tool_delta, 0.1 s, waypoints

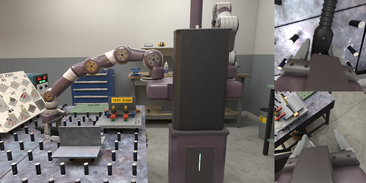R 372 140 1353, -62 71 34, 47 -1 88, 80. L -474 424 974, -6 100 6, 42 -3 91, 62. Base. Camera 481, 0 19 98, 100 2 0

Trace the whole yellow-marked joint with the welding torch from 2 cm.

R500501500500499501499 L501500522500500500500 B500500500
